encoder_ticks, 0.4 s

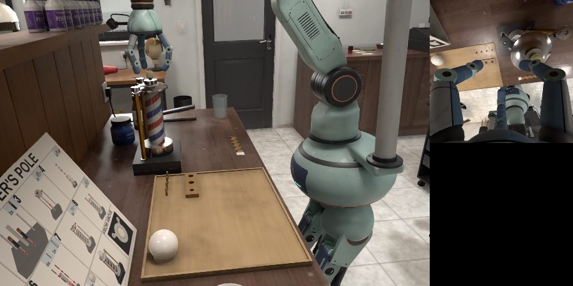R joints -2 24 63 0 88 132, 552 23 340, 1 0 -100, -63 -78 -1, 72, tips 0 -44 147, 38 21 146, -38 22 147. Torso joints 314. Base. Camera 454 982 494, -8 -92 -39, -99 10 -3
2020,2322,2761,2046,3050,3545,72,0,-44,147,38,21,146,-38,22,147,314,0,0,2048

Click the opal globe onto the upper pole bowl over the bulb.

1914,2330,2833,2039,2973,3595,72,0,-44,146,38,22,146,-38,23,146,314,0,0,2048
